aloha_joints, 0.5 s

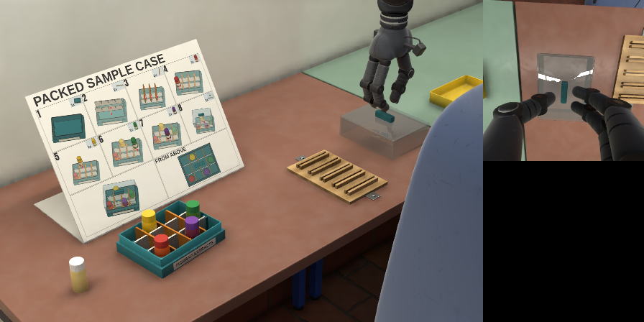R joints 126 41 -131 106 -68 21 48, 759 -309 107, 0 0 -100, -20 98 0, 28, tips 0 -26 176, 15 25 178, -15 25 178. Torso joints 551. Camera -566 768 916, 77 -40 -50, -47 -88 -2
[2.203, 0.709, -2.288, 1.844, -1.184, 0.370, 0.837, 0.19, 0.000, -0.026, 0.176, 0.015, 0.025, 0.178, -0.015, 0.025, 0.178, 0.551]

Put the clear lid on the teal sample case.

[2.148, 0.725, -2.241, 1.839, -1.207, 0.332, 0.823, 0.19, 0.000, -0.026, 0.176, 0.015, 0.025, 0.178, -0.015, 0.025, 0.178, 0.551]
